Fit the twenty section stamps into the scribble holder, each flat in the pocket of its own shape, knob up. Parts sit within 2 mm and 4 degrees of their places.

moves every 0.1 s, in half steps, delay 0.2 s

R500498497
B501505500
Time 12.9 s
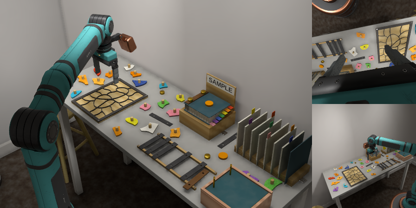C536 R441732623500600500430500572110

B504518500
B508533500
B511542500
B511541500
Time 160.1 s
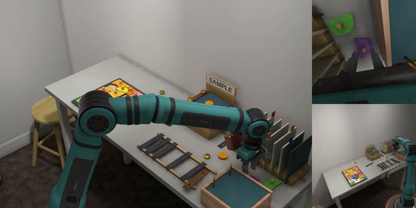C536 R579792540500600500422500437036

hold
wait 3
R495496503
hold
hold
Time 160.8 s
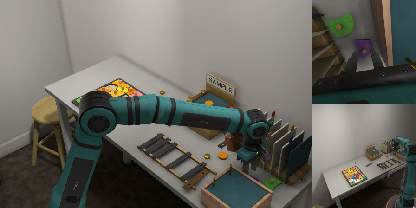C536 R579792540500600500422500437036

hold
hold
R499510502
R497524503500498500494
R496534505
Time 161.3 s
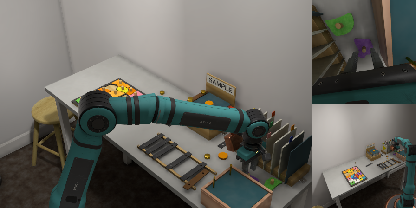C536 R579793541500600500422500437035

R497532503
R496522502
R497512500500500500470
hold
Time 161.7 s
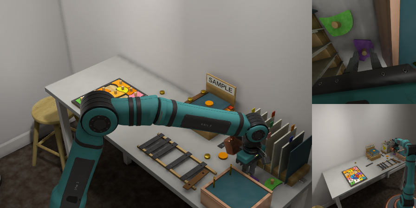C536 R579798541500600500423500437021

R497496500
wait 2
R497480500
R491462505500502500500
R470438524500504500500
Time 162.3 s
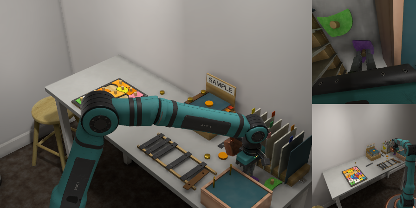C536 R578798541500600500423500437013

R444426547501510498500
R413436576501522498500
R391458597500536500500
R378480609500550500500
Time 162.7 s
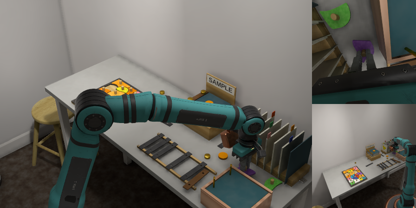C536 R569788549500600500418500443013

R372490612500560500500
R369494615502566501500
R367494615502570501500
R368496615502570501500
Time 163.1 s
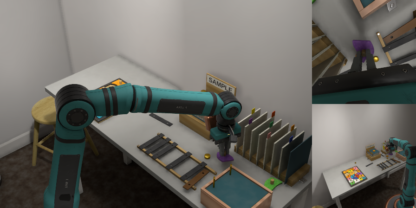C536 R549786568500600500404500472013

R368496615502572500500
R367496615502572500500
R368496615502572500500
R367496615502570500500
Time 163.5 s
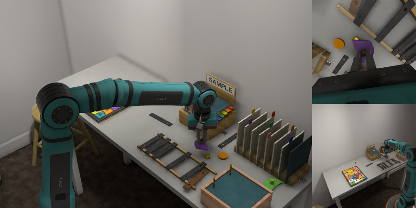C536 R531786584500600500400500507013

R369496615500570502500
R370496618501570502500
R372498619501572502500
R376498624503572501500
